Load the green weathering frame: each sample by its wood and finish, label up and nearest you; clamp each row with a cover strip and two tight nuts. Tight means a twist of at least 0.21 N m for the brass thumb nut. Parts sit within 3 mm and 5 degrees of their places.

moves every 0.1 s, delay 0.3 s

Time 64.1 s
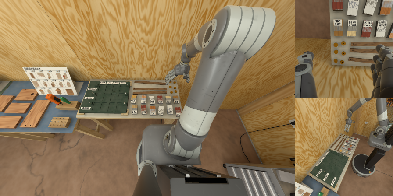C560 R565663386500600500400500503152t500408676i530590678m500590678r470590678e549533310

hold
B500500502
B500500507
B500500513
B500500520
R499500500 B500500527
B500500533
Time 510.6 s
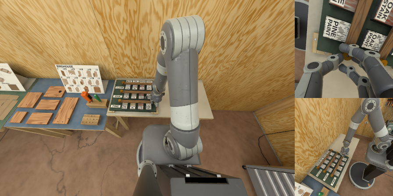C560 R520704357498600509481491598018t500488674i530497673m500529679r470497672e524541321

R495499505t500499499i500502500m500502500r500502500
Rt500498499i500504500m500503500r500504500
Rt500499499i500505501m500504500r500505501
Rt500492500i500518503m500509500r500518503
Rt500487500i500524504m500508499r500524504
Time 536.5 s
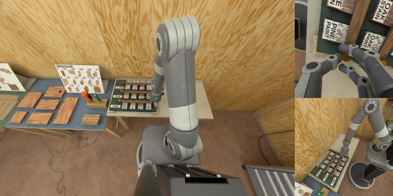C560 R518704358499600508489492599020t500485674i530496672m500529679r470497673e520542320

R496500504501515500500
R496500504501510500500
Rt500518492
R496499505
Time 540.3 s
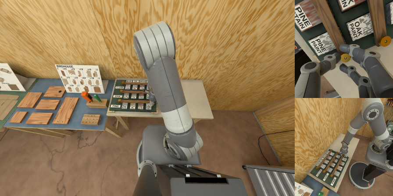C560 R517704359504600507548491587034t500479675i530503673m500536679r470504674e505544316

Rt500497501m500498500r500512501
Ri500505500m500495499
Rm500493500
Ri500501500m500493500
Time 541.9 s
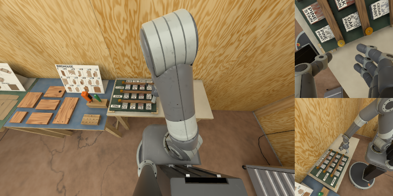C560 R527679358502600506548494588060t500457676i530540678m500540678r470540678e515530297

R540480498497500500500
R534483498497500501500
R527486498
R519490500498500500500
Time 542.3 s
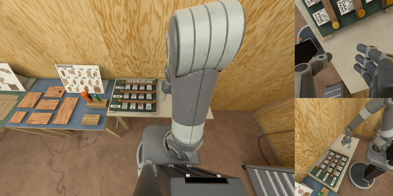C560 R545670356501600503548497588060t500457676i530540678m500540678r470540678e526526292

R511494500
R505498500
hold
hold
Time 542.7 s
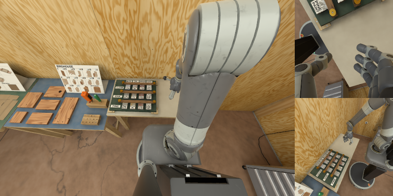C560 R553665356500600500548500588060t500457676i530540678m500540678r470540678e529525291

hold
hold
hold
hold
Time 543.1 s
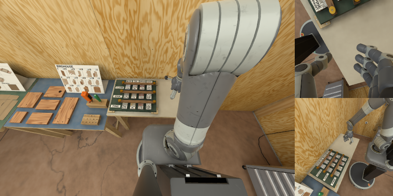C560 R554665356500600500548500588060t500457676i530540678m500540678r470540678e530525291

hold
hold
hold
hold
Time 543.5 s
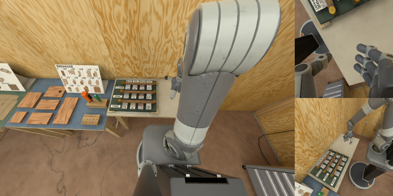C560 R554665356500600500548500588060t500457676i530540678m500540678r470540678e529525291

hold
hold
hold
hold
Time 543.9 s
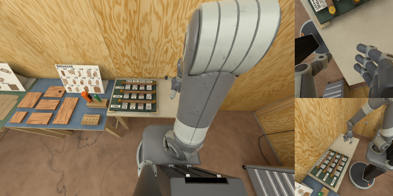C560 R554665356500600500548500588060t500457676i530540678m500540678r470540678e529525291

done
